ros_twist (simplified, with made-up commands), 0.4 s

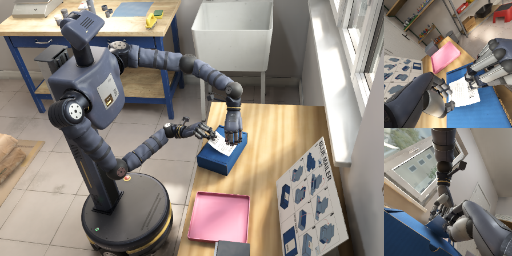R 566 43 886, 90 -18 -39, 39 -4 92, 0, tips 17 45 122, 23 55 124, 5 53 123, -11 43 56, -22 42 51. L 642 46 884, 1 0 -100, -15 99 0, 15, tips 15 -32 124, 21 -62 125, 4 -62 125, -12 -63 122, -27 -65 109. Base. Camera 927 -1061 1961, -29 70 -65, 95 31 -9

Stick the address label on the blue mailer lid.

right_twist: {linear: {x: -0.006, y: 0.000, z: -0.026}, angular: {x: 0.00, y: 0.00, z: 0.00}}
right_gripper: {position: 0.000}
right_thumb: {thumb_x: 0.000, thumb_y: 0.000, thumb_z: 0.000}
right_index: {index_x: 0.003, index_y: 0.013, index_z: 0.008}
right_middle: {middle_x: -0.001, middle_y: -0.004, middle_z: 0.000}
right_ring: {ring_x: 0.000, ring_y: 0.000, ring_z: 0.000}
right_little: {little_x: 0.000, little_y: 0.000, little_z: 0.000}
left_twist: {linear: {x: -0.003, y: -0.016, z: -0.057}, angular: {x: 0.00, y: 0.00, z: 0.00}}
left_gripper: {position: 0.015}
left_thumb: {thumb_x: 0.000, thumb_y: 0.000, thumb_z: 0.000}
left_index: {index_x: 0.000, index_y: 0.000, index_z: 0.000}
left_middle: {middle_x: 0.000, middle_y: 0.000, middle_z: 0.000}
left_ring: {ring_x: 0.000, ring_y: 0.000, ring_z: 0.000}
left_little: {little_x: 0.000, little_y: 0.000, little_z: 0.000}
cmd_vel: {linear: {x: 0.000, y: 0.000}, angular: {z: 0.000}}
